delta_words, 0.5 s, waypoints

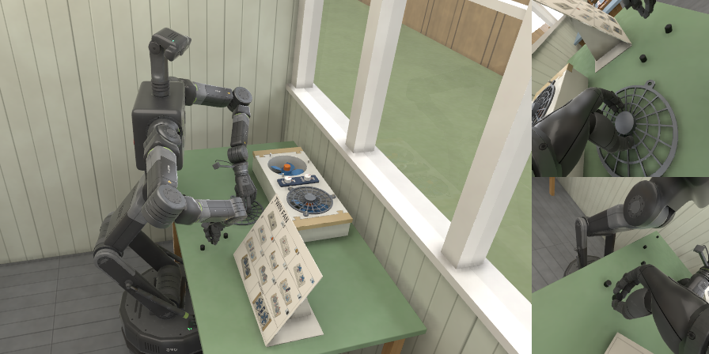R -118 1131 1312, 0 100 0, -61 0 79, 8, tips 16 37 124, 24 60 125, 5 59 125, -10 41 57, -21 41 52. L -26 1181 1592, -1 100 0, -41 0 91, 58, tips 15 -10 124, 24 -83 125, 6 -83 125, -10 -40 66, -22 -40 59. Base. Camera 2006, 4 54 84, 100 -6 0

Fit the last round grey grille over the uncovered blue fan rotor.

R right 105 up 76 away 61 cw 25 close 8t500519493i498490497m500489495r500502499l500500500 L down 4 tipright 1 close 1t500500500i500500500m500501500r500500499l500500499 B500500500
